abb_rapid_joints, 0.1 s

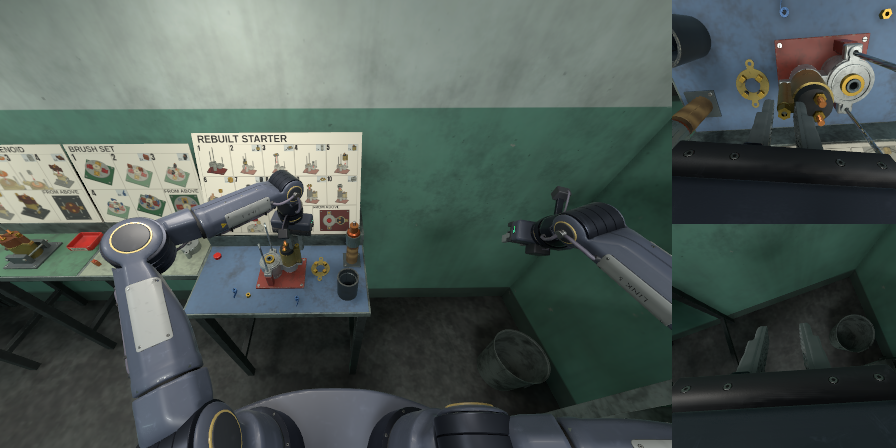R joints 93 42 97 101 101 -59 31, 483 -474 257, 56 -15 -82, -25 -97 0, 33. L joints 21 62 63 79 111 -87 -140, 548 123 159, 0 -1 -100, 14 99 -1, 21. Torso joints 534. Base. Head 0 45. Camera 55 -1 749, 71 0 -71, 0 -100 0
T_ROB_R: MoveAbsJ [92.5,42.3,97.1,101.4,101.2,-58.6,30.6], vmax, fine, tool0;
T_ROB_R: g_MoveTo 33.5;
T_ROB_L: MoveAbsJ [21.0,61.6,63.2,79.1,110.9,-86.9,-140.2], vmax, fine, tool0;
T_ROB_L: g_MoveTo 21.2;
Set_torso [534.4];
Set_base [0.0,0.0,0.0];
Set_head [0.1,45.0];

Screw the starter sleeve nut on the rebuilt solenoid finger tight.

T_ROB_R: MoveAbsJ [92.5,42.3,97.0,101.4,101.2,-58.6,30.6], vmax, fine, tool0;
T_ROB_L: MoveAbsJ [21.1,61.6,63.1,79.1,110.9,-86.9,-139.8], vmax, fine, tool0;
T_ROB_L: g_MoveTo 23.9;
Set_base [0.1,-0.1,0.0];
